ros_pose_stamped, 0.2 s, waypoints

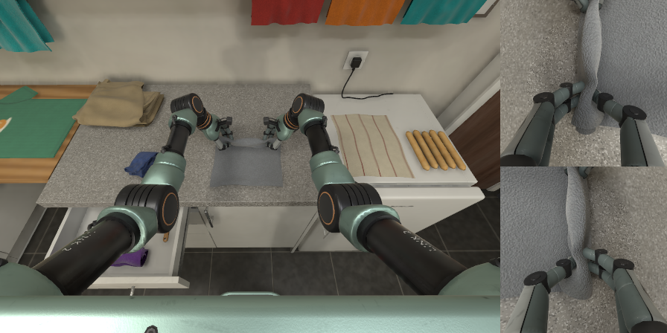R 677 -68 182, 23 41 -88, 97 0 26, 7, tips 0 -15 146, 12 7 147, -12 12 147. L 677 83 183, 24 -41 -88, -96 0 -26, 7, tips 0 17 145, 12 -6 147, -12 -8 147. Base. Head 0 56. Camera 126 0 829, 55 0 -83, 0 -100 0
right_pose: {position: {x: 0.6765, y: -0.0685, z: 0.1818}, orientation: {x: -0.665, y: -0.705, z: -0.237, w: 0.058}}
right_gripper: {position: 0.0073}
right_thumb: {thumb_x: 0.0000, thumb_y: -0.0152, thumb_z: 0.1458}
right_index: {index_x: 0.0115, index_y: 0.0065, index_z: 0.1471}
right_middle: {middle_x: -0.0115, middle_y: 0.0118, middle_z: 0.1467}
left_pose: {position: {x: 0.6770, y: 0.0830, z: 0.1825}, orientation: {x: 0.664, y: -0.706, z: 0.238, w: 0.056}}
left_gripper: {position: 0.0072}
left_thumb: {thumb_x: 0.0000, thumb_y: 0.0172, thumb_z: 0.1449}
left_index: {index_x: 0.0115, index_y: -0.0059, index_z: 0.1468}
left_middle: {middle_x: -0.0115, middle_y: -0.0083, middle_z: 0.1468}
base: {forward: 0.0000, left: 0.0000, turn_left: 0.000}
head: {pan: 0.000, tilt: 0.980}

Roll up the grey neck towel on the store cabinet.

right_pose: {position: {x: 0.6747, y: -0.0695, z: 0.1814}, orientation: {x: -0.671, y: -0.705, z: -0.219, w: 0.070}}
right_gripper: {position: 0.0149}
right_thumb: {thumb_x: 0.0000, thumb_y: -0.0222, thumb_z: 0.1448}
right_index: {index_x: 0.0115, index_y: 0.0185, index_z: 0.1470}
right_middle: {middle_x: -0.0115, middle_y: 0.0218, middle_z: 0.1467}
left_pose: {position: {x: 0.6700, y: 0.0840, z: 0.1831}, orientation: {x: 0.671, y: -0.704, z: 0.220, w: 0.075}}
left_gripper: {position: 0.0172}
left_thumb: {thumb_x: 0.0000, thumb_y: 0.0242, thumb_z: 0.1449}
left_index: {index_x: 0.0115, index_y: -0.0189, index_z: 0.1468}
left_middle: {middle_x: -0.0115, middle_y: -0.0203, middle_z: 0.1468}
base: {forward: -0.0001, left: 0.0000, turn_left: 0.000}
